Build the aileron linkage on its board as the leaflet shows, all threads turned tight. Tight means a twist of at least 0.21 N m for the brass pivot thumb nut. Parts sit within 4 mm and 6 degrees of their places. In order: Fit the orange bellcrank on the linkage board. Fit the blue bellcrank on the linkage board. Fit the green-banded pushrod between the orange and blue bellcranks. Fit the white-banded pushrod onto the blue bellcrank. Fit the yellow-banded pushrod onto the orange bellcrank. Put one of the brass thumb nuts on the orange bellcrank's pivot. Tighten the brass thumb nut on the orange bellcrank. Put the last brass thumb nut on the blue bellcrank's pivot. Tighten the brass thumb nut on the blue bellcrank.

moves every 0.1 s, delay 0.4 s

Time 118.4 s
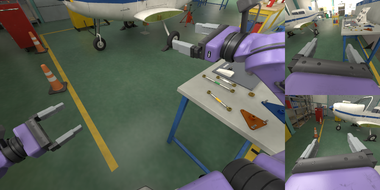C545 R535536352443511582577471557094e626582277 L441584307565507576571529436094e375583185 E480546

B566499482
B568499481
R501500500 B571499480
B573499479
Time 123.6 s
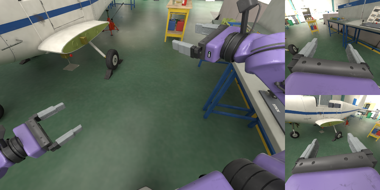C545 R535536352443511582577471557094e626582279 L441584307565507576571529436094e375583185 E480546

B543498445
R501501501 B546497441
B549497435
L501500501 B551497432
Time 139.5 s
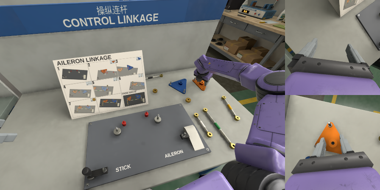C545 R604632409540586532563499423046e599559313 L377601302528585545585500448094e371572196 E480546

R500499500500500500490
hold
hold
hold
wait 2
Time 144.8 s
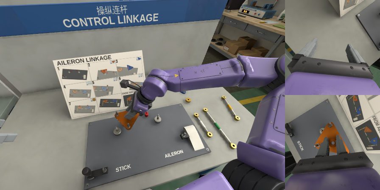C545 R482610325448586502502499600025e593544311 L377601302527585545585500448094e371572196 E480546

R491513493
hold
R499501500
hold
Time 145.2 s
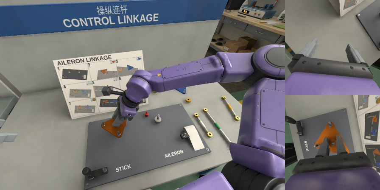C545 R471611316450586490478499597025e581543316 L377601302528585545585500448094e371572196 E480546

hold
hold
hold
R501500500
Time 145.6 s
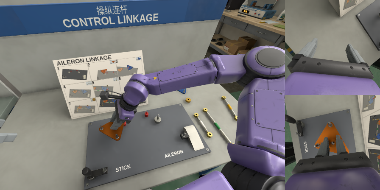C545 R469613315449585487475499597025e578545318 L377601302528585545585500448094e371572196 E480546

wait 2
R500501501
R499503501
R498504501500499499500
R499505500
R499506500
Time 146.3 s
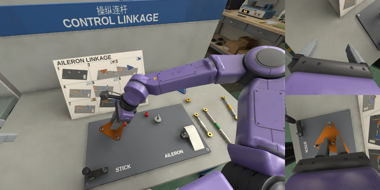C545 R469613315449585488475499597025e578545318 L377601302528585545585500448094e371572196 E480546

R500506500
R500506500
R501506500
R501506500
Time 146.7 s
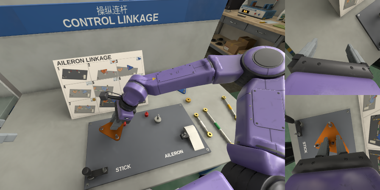C545 R469615315450586487474500597025e577545319 L377601302528585545585500448094e371572196 E480546

R501506500
R500506500
R500506500
R500506500
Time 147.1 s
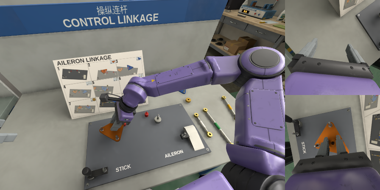C545 R469617315450586487474500597025e576546319 L377601302528585545585500448094e371572196 E480546

R500506500
R500506500
R500506500
R501507500
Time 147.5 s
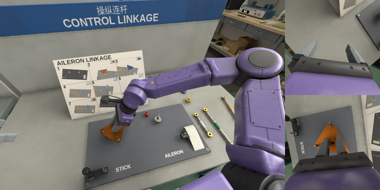C545 R469619315450586487474500597025e576547320 L377601302528585545585500448094e371572196 E480546

R500507500
R500506500
R500506500
R500505500
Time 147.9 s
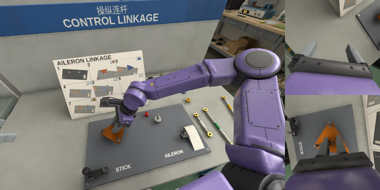C545 R469622315450586487474500597025e575547320 L377601302528585545585500448094e371572196 E480546

hold
hold
R500500500
hold
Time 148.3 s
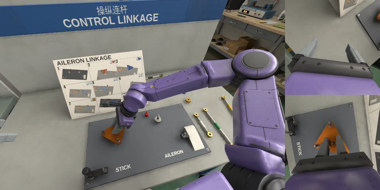C545 R469624315450586487474500597025e575548321 L377601302528585545585500448094e371572196 E480546

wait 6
R500500500500500500517
hold
hold
hold
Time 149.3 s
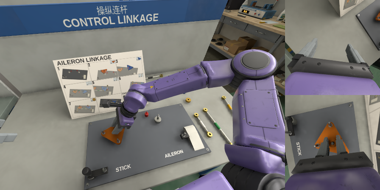C545 R469624315450586487474500597025e575548321 L377601302528585545585500448094e371572196 E480546

hold
R505493501
R512483503501501500504
R520477510501505500500
R526479517500511500500
R529487524500517500500
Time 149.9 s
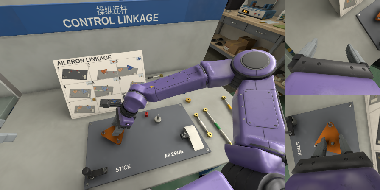C545 R468624315450586487474500597042e575548321 L377601302528585545585500448094e371572196 E480546

R528494528500521500500
R527499529500522500500
R526501529500523500500
R526501529500523500500
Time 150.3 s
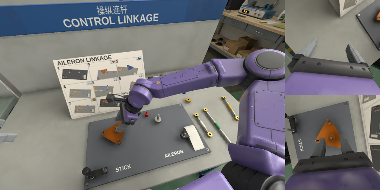C545 R474618318450586490479499598046e582547318 L377601302528585545585500448094e371572196 E480546

R527501529500523500500
R527501529500523500500
R527502528500523500500
R527502528500523500500
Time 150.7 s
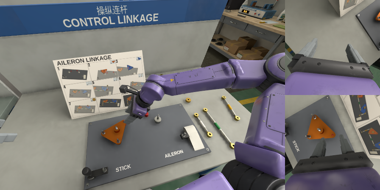C545 R484617328448586503505499600046e592547313 L377601302528585545585500448094e371572196 E480546

R527502528500523500500
R528501529500523499500
R528501529500523499500
R528501529500523500500
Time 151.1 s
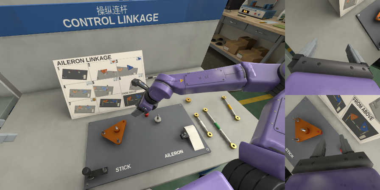C545 R493617338451585517532500595046e598548309 L377601302528585545585500448094e371572196 E480546

R528502528500523500500
R528501528501523500500
R529502528501523499500
R529501527500523499500
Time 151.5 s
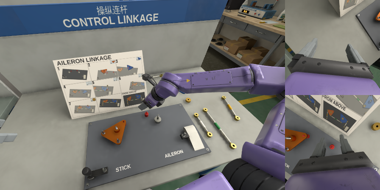C545 R502618348458586530557500582046e602549306 L377601302528585545585500448094e371572196 E480546

R528501527500522500500
R528501527500522500500
R529502527500523500500
R529502527500523500500
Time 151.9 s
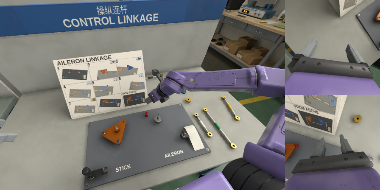C545 R512619358467585540577500563046e605550304 L377601302528585545585500448094e371572196 E480546

R529502526500523500500
R529502526500523500500
R529501526500523499500
R529501526500523499500
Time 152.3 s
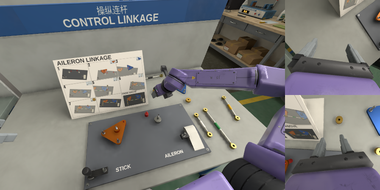C545 R522619368479586547592500540046e605550304 L377601302528585545585500448094e371572196 E480546

R529501526500523500500
R529501526501523500500
R529501526501523500500
R529501525501523500500
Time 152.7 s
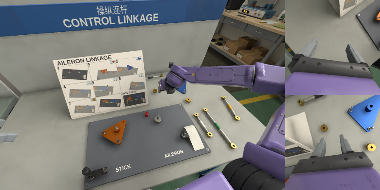C545 R532620377493586551599500513046e604549305 L377601302528585545585500448094e371572196 E480546

R529501525500522500500
R529501524500522500500
R529501524500523499500
R529501524500523500500
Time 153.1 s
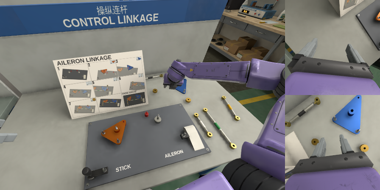C545 R542620386507586551599500486046e600548307 L377601302528585545585500448094e371572196 E480546

R528501524500523500500
R525501522500520500500
R521501517500517500500
R514501512501511500500
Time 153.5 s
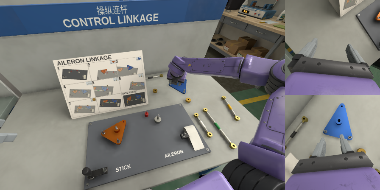C545 R552621395521586547591500460046e596548311 L377601302528585545585500448094e371572196 E480546

hold
hold
R501499500
hold
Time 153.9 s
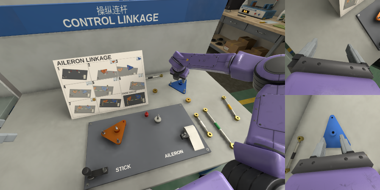C545 R561621403532586540578500438046e590549315 L377601302528585545585500448094e371572196 E480546

hold
R502504502
R504510505499500499500
R507517508
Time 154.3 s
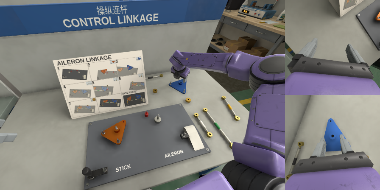C545 R563621404533586539575501434046e589549316 L377601302528585545585500448094e371572196 E480546

R509522510
R509522510
R508520509
R505513507
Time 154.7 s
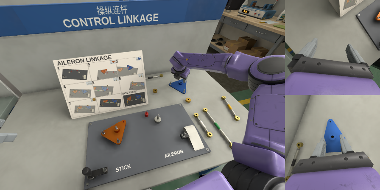C545 R564623405534586539575500434046e589550316 L377601302528585545585500448094e371572196 E480546

hold
hold
R500500500500501500460
R500500499500501500460
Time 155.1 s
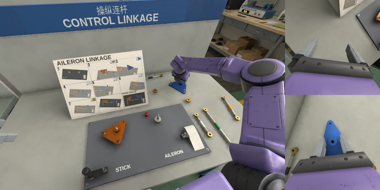C545 R567631409534586538575499434046e587554318 L377601302528585545585500448094e371572196 E480546

R500500499500500500462
hold
hold
hold
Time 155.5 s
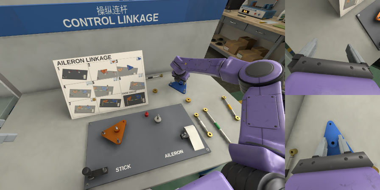C545 R567632409534586538575499434026e586555319 L377601302528585545585500448094e371572196 E480546

R501491500
R501480500
R500465500
R499458499
R499459500
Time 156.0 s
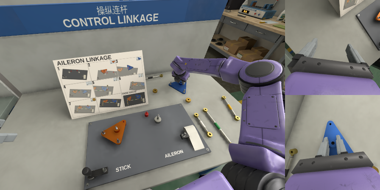C545 R567632409534586539575500434026e586555319 L377601302528585545585500448094e371572196 E480546

R500468500
R500481500
hold
R500497500
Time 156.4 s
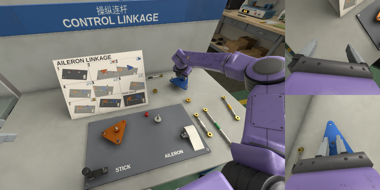C545 R567621409534586539575500434026e587551317 L377601302528585545585500448094e371572196 E480546

hold
hold
B499500499
B492500494
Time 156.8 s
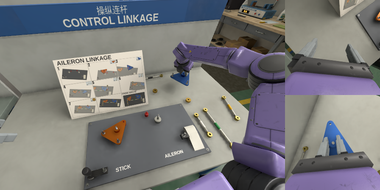C545 R567614409534586539575500434026e587548316 L377601302528585545585500448094e371572196 E480546

B479500485
B463501475
R504496495 B451502466
L503496496 B444502461
L502498498 B441502460
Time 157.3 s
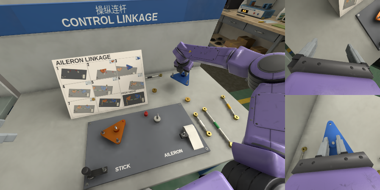C546 R568615409535586538575499434026e587548316 L377602302528585545585500448094e371572195 E480546

B443502461
R498499500 B449502465
B460501473
B473501483
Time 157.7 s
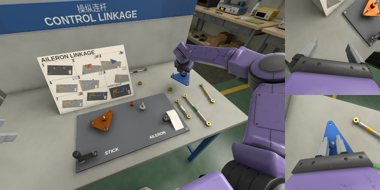C545 R568614409534586539575500434026e584548320 L377601302527585545585500448094e369572197 E480546

R496501502 L497502502
hold
L497503503
hold
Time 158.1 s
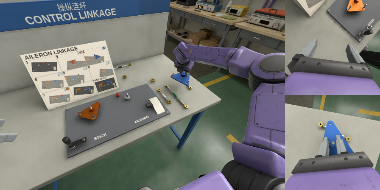C545 R567614410534586539575500434026e586548319 L377601303527585545585500448094e370572198 E480546

hold
hold
hold
hold
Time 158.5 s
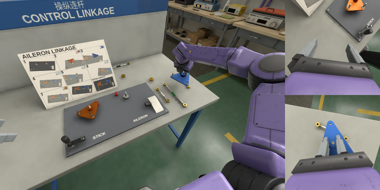C546 R567615409535586538575499434026e588548315 L377602302528585545585500448094e372572195 E480546

R491499498500495500500
R483498494500490500500
R473497490500483500500
R466497489500480500500
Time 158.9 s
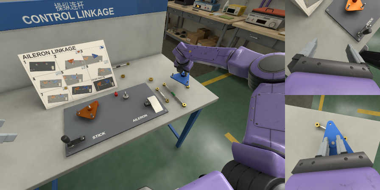C545 R567614409534586539575500434026e587548316 L377601302528585545585500448094e371572196 E480546

R461497488500477500500
R460497487500477500500
R460496487500476501500
R460496486500476501500
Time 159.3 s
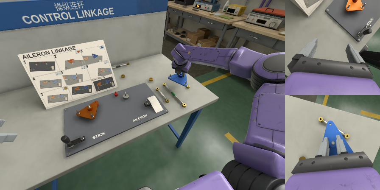C545 R561614407529586543583499445026e588547315 L377601302528585545585500448094e371572196 E480546

R461497486499476500500
R460497486500477500500
R460497487500477500500
R460497486500477501500
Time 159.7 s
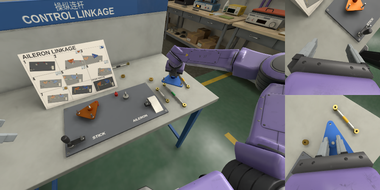C545 R547613403516585549595500470026e591546313 L377601302528585545585500448094e371572196 E480546

R460497486500476500500
R461497485500476500500
R460497485500476500500
R461497485500477501500
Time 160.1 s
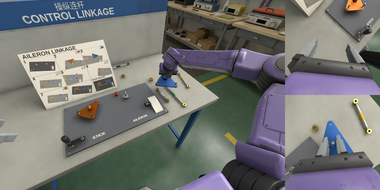C545 R533612398502586552600499498026e592546313 L377601302528585545585500448094e371572196 E480546

R460497485500476500500
R461498485499476500500
R461497484499476500500
R461497484500477501500
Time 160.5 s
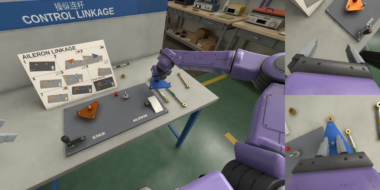C545 R519612393487586550596499526026e591547313 L377601302528585545585500448094e371572196 E480546

R461497484500477501500
R461497484500477500500
R461497484500476500500
R461497484500476500500
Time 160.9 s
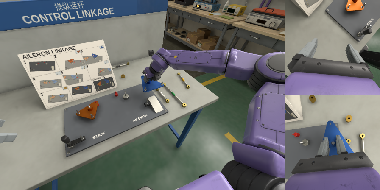C545 R506611388473586544585499553026e588547315 L377601302528585545585500448094e371572196 E480546

R462497483500476501500
R462496483500477501500
R462496483500477500500
R464498484500478500500
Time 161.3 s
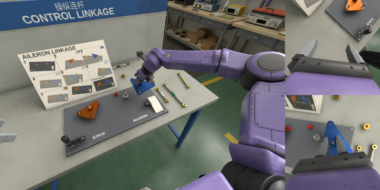C545 R492610382462586534567500574026e583548318 L377601302528585545585500448094e371572196 E480546

R472507487500482500500
R482514492500488501500
R492514496
hold
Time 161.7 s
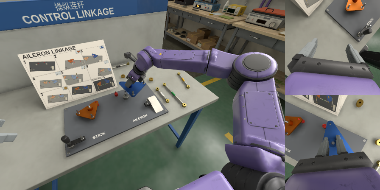C545 R479609376454586522543500590026e577550321 L377601302527585545585500448094e371572196 E480546

R500501499
hold
hold
hold
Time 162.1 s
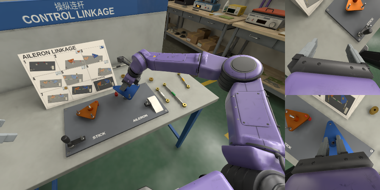C546 R473613373451586516531500595026e572554323 L377601302528585545585500448094e371572196 E480546

hold
R501500500
R501502499501500499500
R501505499
R500506500
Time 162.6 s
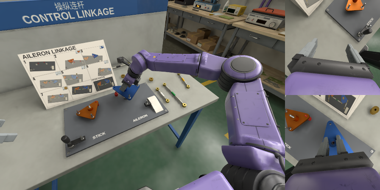C545 R472614373451586516531500595026e572554324 L377601302528585545585500448094e371572196 E480546

R500506500
R500506500
R501506500
R501506500
R501506500
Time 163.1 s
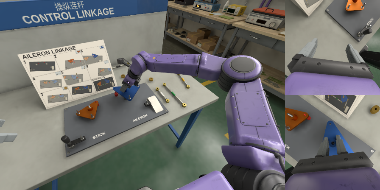C545 R473615373451586516531499595026e572554324 L377601302528585545585500448094e371572196 E480546

R500506500
R500506499
R500506499
R501506499
